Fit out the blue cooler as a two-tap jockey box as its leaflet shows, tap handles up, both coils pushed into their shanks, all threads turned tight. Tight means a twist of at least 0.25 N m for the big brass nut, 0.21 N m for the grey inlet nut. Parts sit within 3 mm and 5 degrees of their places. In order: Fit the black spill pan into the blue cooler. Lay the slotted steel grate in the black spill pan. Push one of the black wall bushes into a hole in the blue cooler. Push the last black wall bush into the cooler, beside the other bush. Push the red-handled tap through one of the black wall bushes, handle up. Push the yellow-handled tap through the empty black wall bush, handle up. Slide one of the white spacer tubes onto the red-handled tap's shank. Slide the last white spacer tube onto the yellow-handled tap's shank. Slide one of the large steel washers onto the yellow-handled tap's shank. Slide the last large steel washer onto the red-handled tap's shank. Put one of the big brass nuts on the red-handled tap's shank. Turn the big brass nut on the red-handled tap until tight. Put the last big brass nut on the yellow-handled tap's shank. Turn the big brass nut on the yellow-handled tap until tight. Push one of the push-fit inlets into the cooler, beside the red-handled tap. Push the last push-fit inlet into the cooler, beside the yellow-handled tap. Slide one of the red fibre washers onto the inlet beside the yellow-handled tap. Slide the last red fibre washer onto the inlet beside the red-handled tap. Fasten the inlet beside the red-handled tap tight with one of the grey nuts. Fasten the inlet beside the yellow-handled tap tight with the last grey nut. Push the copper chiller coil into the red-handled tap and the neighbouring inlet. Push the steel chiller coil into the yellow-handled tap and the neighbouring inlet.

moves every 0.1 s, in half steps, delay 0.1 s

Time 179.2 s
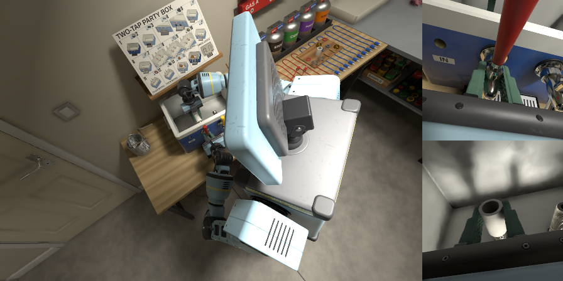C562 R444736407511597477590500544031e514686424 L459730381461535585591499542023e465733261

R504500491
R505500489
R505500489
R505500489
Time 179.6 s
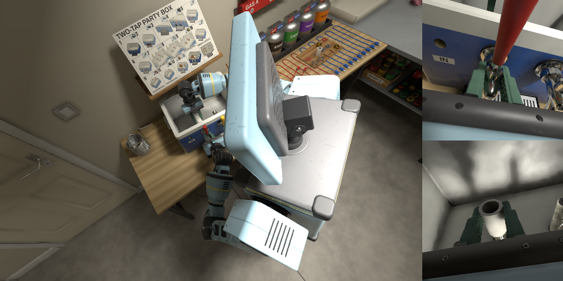C562 R445736405511597477590500544031e515687425 L459730381461535585591499542023e465733261

R505500489
R505500489
R504500491
R505500489
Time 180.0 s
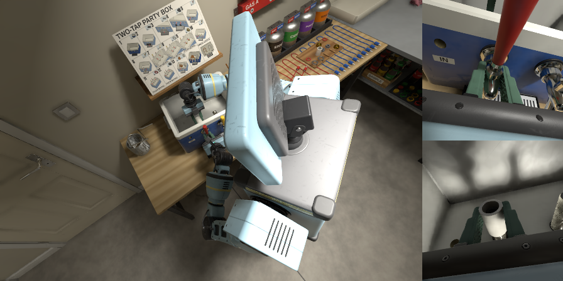C562 R446736403511597477590500544031e516687425 L459730381460535585591499543023e465733261

R507500490
R506500492
R504500491
R505500489
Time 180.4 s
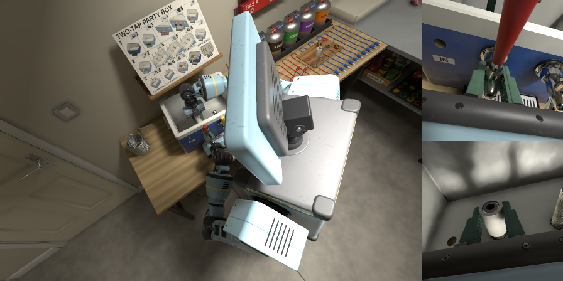C562 R447736401511597477590500544031e517688425 L459730381461535585591499542023e465733261

R505500489
R504500491
R504500491
R503500493
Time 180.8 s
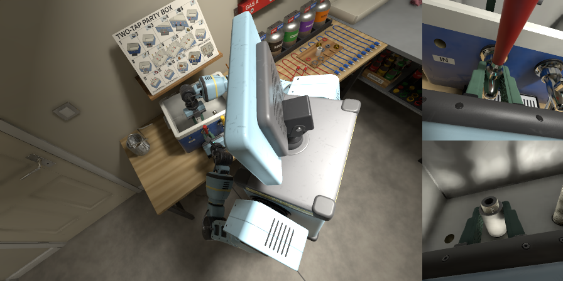C562 R448736399511597478590500544031e517688426 L459730381460535585591499542023e465733261

hold
R502500496
hold
hold
R500500500
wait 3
R500500500500500500514
hold
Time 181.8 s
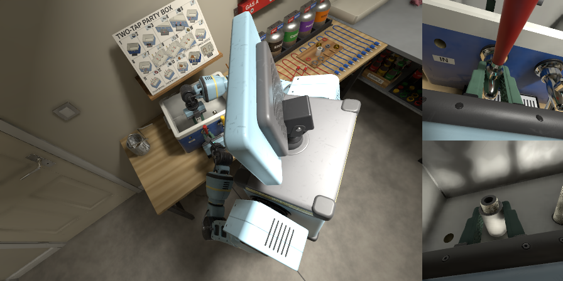C562 R448736399511597477590500544031e517689426 L459730381461535585591499542023e465733261

hold
hold
hold
hold
L500500500500502500518
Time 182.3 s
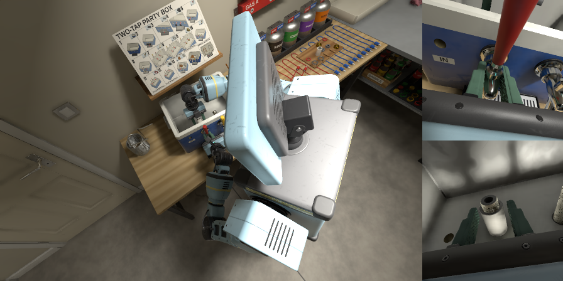C562 R448736399511597477590500544045e517689426 L459730381461535585591499542023e465733261

hold
L500500500500500500500
hold
hold
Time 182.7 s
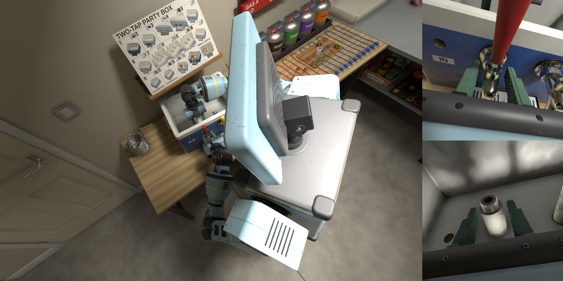C562 R448736399511597477590500544045e517689426 L459730381461535585591499542041e465733261

hold
R501484498 L509490480
R502464496 L519478458
R502442496502500501500 L523458445505500498500
R503426499502498501500e495456511 L519436443512502497500
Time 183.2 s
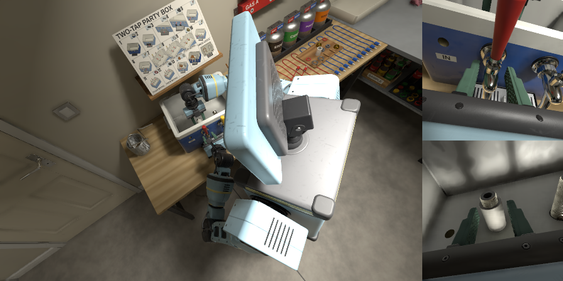C562 R448731398511597478590500544045e517686426 L462727375461535585591498542041e465733255

R505408509505496504500e503436523 L501404463524506491500
R513400524510494511500e519422535 L482380485533510486500
R533424548519490522500e555440549 L475370497537510486500
R548446573529484533500 L476364500539510487500
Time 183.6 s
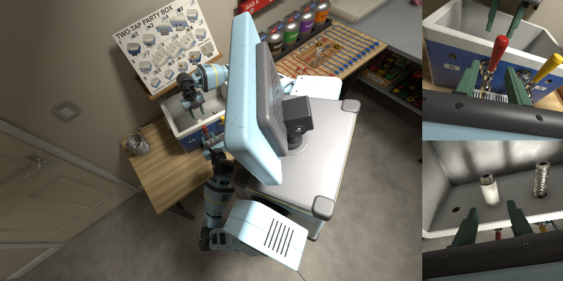C562 R450711402505599484588503547045e522672434 L461705368468520592592484536041e459729250

R557466583534480537500 L477364498537512486500e466474507
R554470584535478540500 L476366495537512486500e466476511
R552470583535480540500 L473366488538510484500
R553468581535480538500 L472368480533510485500
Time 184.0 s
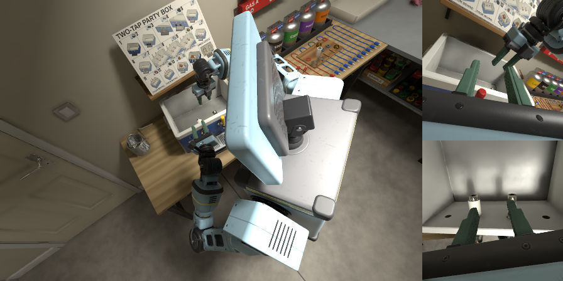C562 R464703421473596511576514563045e547669445 L455673366478494597591464519041e451723252

R553466581535480538500 L471374467527512484500
R552468579534482537500 L470382451524514482500e457450478
R544472562527484532500 L469394433515514481500
R531480543520488523500 L469406420506514481500
